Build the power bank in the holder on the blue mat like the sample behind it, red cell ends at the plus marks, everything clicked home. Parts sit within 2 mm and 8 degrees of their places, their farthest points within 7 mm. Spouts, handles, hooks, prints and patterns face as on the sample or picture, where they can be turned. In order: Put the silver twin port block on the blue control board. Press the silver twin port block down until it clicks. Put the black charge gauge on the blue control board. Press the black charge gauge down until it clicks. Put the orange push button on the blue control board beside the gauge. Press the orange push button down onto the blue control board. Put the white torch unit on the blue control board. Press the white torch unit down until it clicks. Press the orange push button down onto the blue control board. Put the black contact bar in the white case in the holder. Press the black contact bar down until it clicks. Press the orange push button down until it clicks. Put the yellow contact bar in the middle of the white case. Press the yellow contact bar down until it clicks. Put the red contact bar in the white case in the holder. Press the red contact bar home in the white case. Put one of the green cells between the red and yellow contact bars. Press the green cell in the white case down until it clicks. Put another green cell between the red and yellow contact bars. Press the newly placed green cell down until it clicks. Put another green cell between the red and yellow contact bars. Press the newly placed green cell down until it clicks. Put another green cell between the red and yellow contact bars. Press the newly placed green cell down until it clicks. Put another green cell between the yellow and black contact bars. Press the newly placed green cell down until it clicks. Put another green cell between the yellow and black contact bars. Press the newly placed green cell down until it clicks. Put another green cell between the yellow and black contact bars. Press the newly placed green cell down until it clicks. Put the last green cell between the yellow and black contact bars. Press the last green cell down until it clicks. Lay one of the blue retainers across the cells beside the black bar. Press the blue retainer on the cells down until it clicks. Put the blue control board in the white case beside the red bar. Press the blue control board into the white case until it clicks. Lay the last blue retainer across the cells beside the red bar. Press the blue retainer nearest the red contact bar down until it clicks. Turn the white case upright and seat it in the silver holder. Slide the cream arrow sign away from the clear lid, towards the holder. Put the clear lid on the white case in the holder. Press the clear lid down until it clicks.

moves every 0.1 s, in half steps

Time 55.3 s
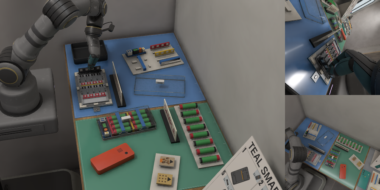C542 R448753574466594493520500402000t513533605i513547606m505538554e435673536

R500512500498504499500e517516501
R500514500498504499500e518518499
R502510499e515514495
R501508498
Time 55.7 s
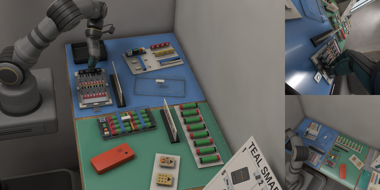C542 R448756574467594492518498402000t513533605i513547606m505538554e438675536

R501506498t501506498i501493498
R501506498t500502499i500498499
Rt500499500i500501500
R500502500
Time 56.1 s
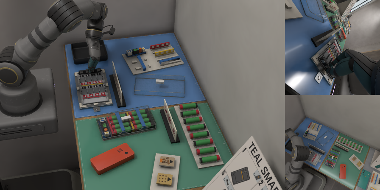C542 R448757574467594492518498402000t512532605i513548606m505538554e439676536

Rt501498500i500502500
Rt501498500i500503500
Rt500493500i499506500m500500501
Rt500492500i499507500m500498503
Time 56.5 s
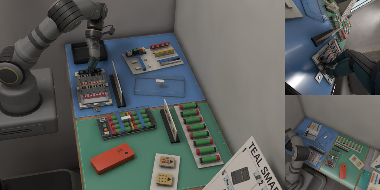C542 R448757574467594492518498402005t513528605i513553606m505538555e439676536

Ri499504500m500500503
Rm500498504
Rm500499504
hold
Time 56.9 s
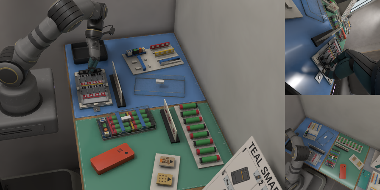C542 R448757574467594492518498402010t513523605i512555606m505536560e439676536

Rm500500502
R501498498
R501496498m500501501
Rm500501501
R500496500m500501501
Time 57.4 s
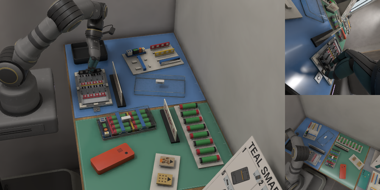C542 R448756574467594492518498402010t513523605i512555606m505536562e438676536

R500490500
R499484498499500498500t500499500i500502500
R500484492503500489500t500498500
R497490484505500475500
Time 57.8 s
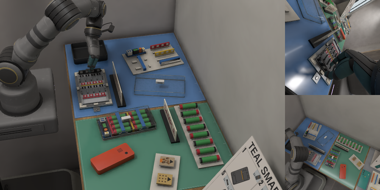C542 R448754574471595493518498402012t513522605i512557606m505537562e437674535

R496494480509500468500
R496496478508500464500
R496496478508500464500
R496496480509500466500
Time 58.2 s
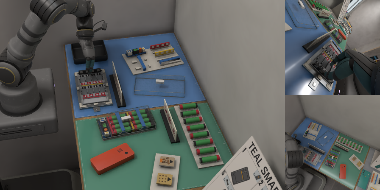C542 R448754570493600498518499402013t512521605i512557606m505537562e427666532

R498496486506500477500
hold
hold
hold
hold
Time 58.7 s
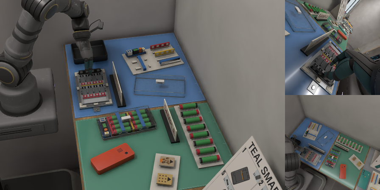C542 R448753569500600500518500402013t512521605i512557606m505537562e422663532

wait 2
R499504498
R499510498
R499518498
R501522498
